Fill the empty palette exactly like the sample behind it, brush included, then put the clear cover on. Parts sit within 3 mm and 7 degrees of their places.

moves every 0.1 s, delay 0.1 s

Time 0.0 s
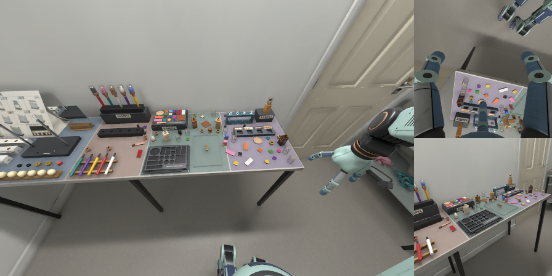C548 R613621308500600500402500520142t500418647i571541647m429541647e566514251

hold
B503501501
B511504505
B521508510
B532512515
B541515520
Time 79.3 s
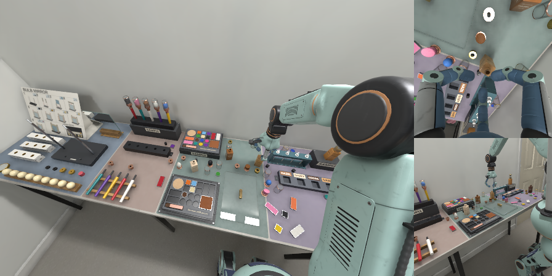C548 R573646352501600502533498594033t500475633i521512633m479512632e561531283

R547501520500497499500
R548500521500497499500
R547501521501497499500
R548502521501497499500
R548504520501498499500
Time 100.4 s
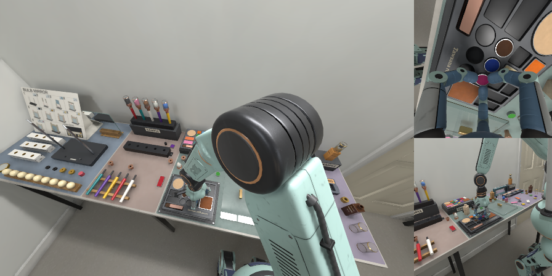C548 R486674308500600500520500598020t500481632i515509632m485509632e516535279

Rt500499500i501501500m499501500
Rt500496500i503502500m497502500
Rt500494500i505503500m495503500
Rt500494500i506503500m494503500
hold
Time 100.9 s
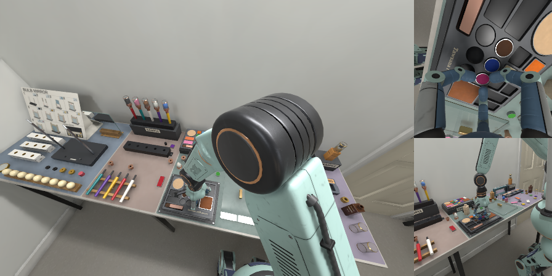C548 R486674308500600500520500598029t500477632i518512632m481511632e516535279

Ri503501501
hold
R500499500
R500497500
R502489500
R507481501
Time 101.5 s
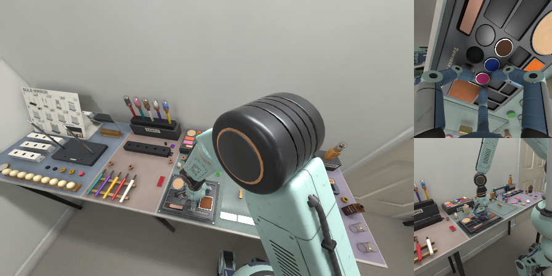C548 R486673308500600500520500598036t500474632i522513633m478513632e516534278

R522478502500498500500
R539479502
R549484503499498500500
R553490503499497499500
R554495503500497499500
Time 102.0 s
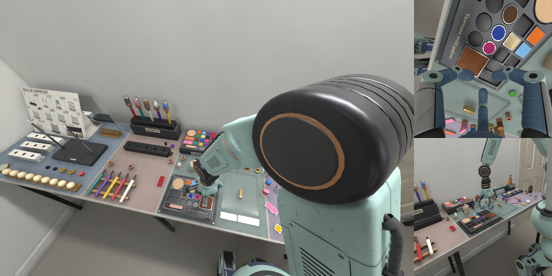C548 R502663309499600500518500598036t500474632i522513633m478513632e528525273

R554497504500497500500
R554498503500496499500
R556499503500496499500
R555500501500496499500
R555501499500496499500
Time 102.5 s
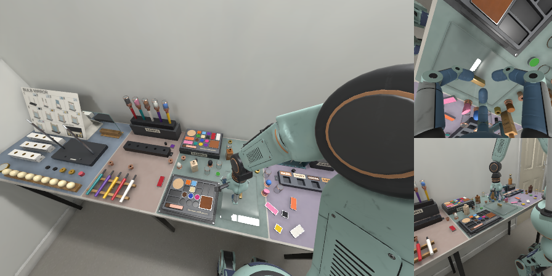C548 R532661310499600500511500599036t500474632i522513633m478513632e544522271

R555501495500496499500
R555500493500496499500
R554500491500496499500
R553500488500496499500
R554500485500496499500
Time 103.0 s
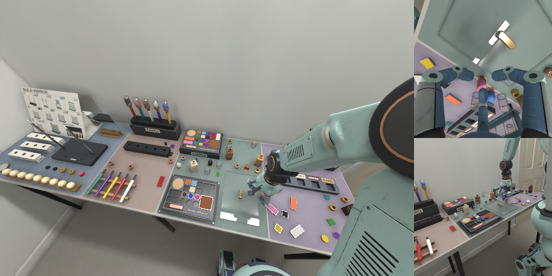C548 R562661306499600500503500600036t500474632i522513633m478513632e557520269

R552501482500497499500
R552501479500497499500
R550500477500496499500
R549500474499496499500
R548501473499496499500
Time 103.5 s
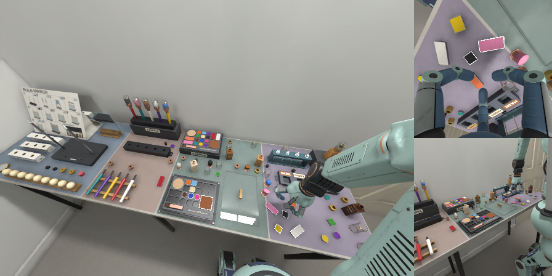C549 R591661295499600501496499600036t500474632i522513633m478513632e570520264

R548502472500496499500
R548502471500497499500
R547503470499497499500
R546505471499497499500
R545508472499497499500
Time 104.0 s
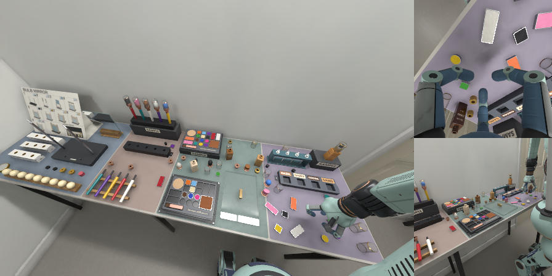C548 R616662279499600501490499599036t500474632i522513633m478513632e583522258

R542511474500498499500
R529516482500498499500
R515518491
R505512497
R501504499
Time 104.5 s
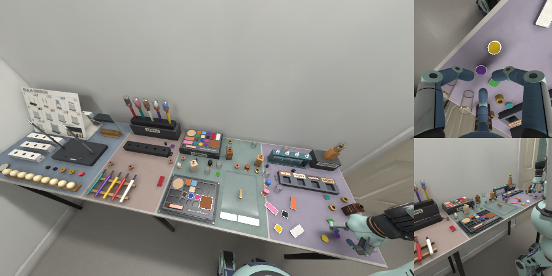C548 R634668267500600501486499599036t500474632i522513633m478513632e597528255

hold
hold
R500509500
R500518500
R500519500
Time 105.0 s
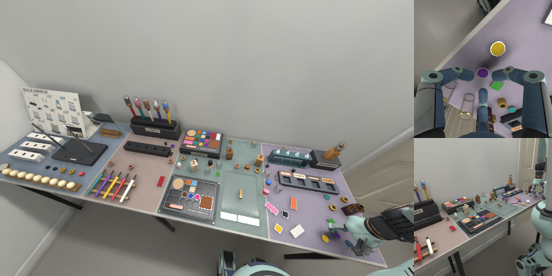C548 R635672267500600500485500599036t500474632i522513633m478513632e599530256

R501515500
R500509500
hold
hold
hold
Rt500511500i491494500m510494500
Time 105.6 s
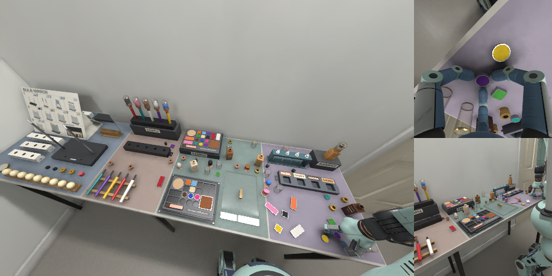C548 R635678267500600500486500599036t500474632i522513633m478513632e603534258

Rt500503500i498498499m502498499
Rt500504500i497498500m503498500
Rt500502500i496498500m504498500
Ri496498500m504498500
Rt500503500i496498500m504498500
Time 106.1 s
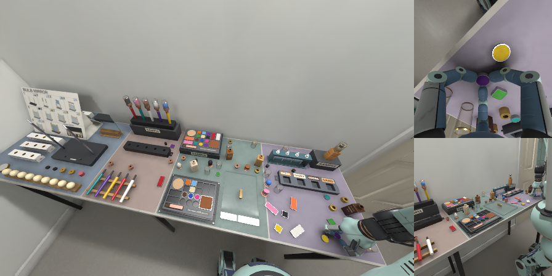C548 R635678267500600500486500599024t500480632i517510633m483510632e603534258

Rt500500499i499499499m501499499
Rt500502498i496497497m503498497
Rm504497497
hold
R500496500m504498498
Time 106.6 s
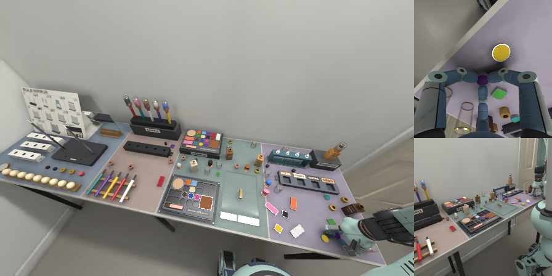C548 R635677267500600500486500599020t500481632i515509632m485509632e603534258

R500487500
R493478504
R482470510
R470472516
R462480522
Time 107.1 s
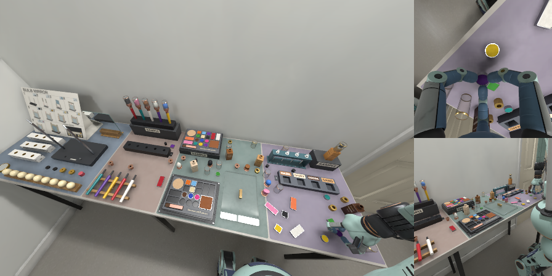C548 R631668269500600501486500599020t500481632i515508632m485509632e595527257

R457487525
R455492525
R454495525500500501500
R454498526
R454499526
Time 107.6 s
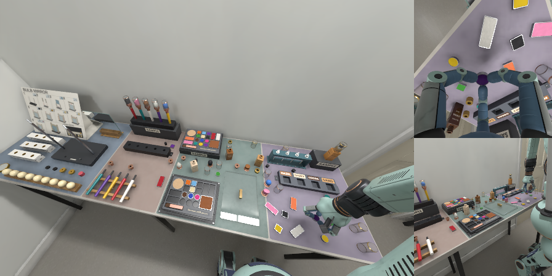C548 R608661282501600500486500599020t500481632i515508632m485509632e578520259

R454500525
R452500523
R451500521
R450500518
R449500516
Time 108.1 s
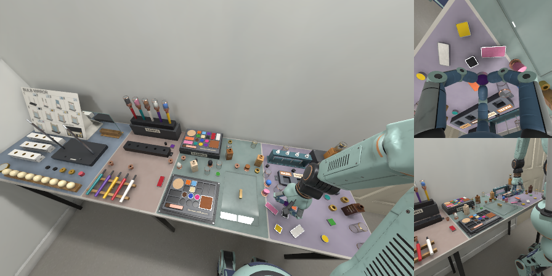C548 R582661296501600500486500599020t500481632i515508632m485509632e565519264

R449500514m503497498
R448501511
R448501508
R447501506
R446500504
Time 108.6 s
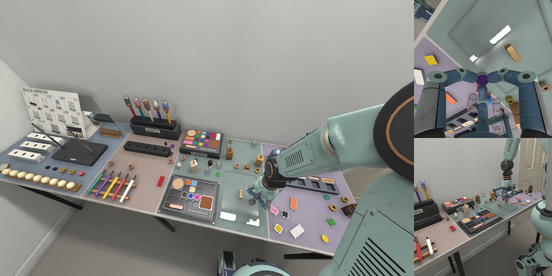C548 R554661303501600500486500599020t500481632i515508632m485508632e553519267

R447500501
R446501498
R447501496
R447501495
R447502495
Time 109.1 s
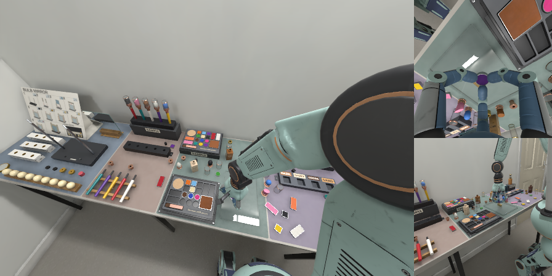C548 R525661303501600501486500599020t500481632i515508632m485508632e540520268

R447504494
R447505494
R449508494
R452511495
R462516496t500503498i498497498
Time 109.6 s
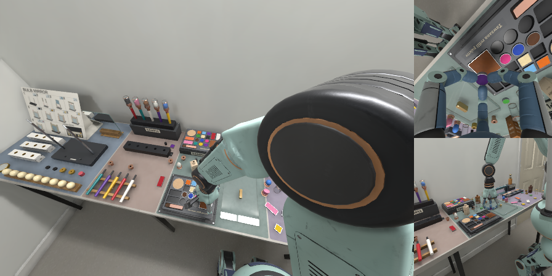C548 R496663301501600501486499599020t500481632i515508632m485508632e525524270

R478519498
R491516499
R498508500
R500502500
hold
